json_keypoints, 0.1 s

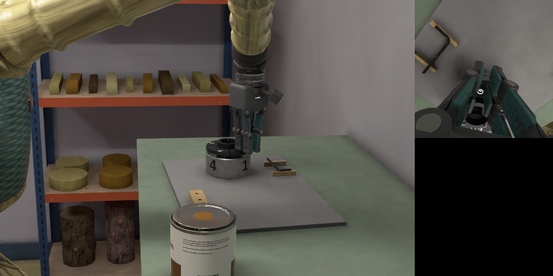R 686 25 96, 1 0 -100, -89 -45 -1, 12. Base. Camera 300 -1291 517, 21 94 -29, 98 -21 2
{"arm": {"points": [685.6, 24.8, 216.2, 700.7, 32.2, 96.3, 671.9, 17.7, 96.1]}, "base": [0.0, 0.0, 0.000]}

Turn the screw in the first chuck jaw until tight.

{"arm": {"points": [692.2, 32.0, 216.1, 702.6, 44.2, 96.1, 682.9, 18.7, 96.1]}, "base": [-0.1, 0.0, 0.000]}
